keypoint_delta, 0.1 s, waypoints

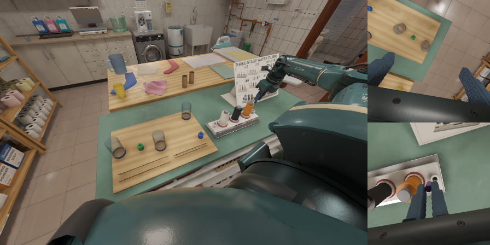R 422 412 594, -8 98 18, 92 0 40, 11. L -242 -6 222, 0 100 0, -82 0 -57, 110. Base. Head -34 46. Camera 563, 0 72 70, 100 0 0

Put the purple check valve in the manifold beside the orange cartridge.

R509518498511500505492500497 L500501500 B500500500 E501499
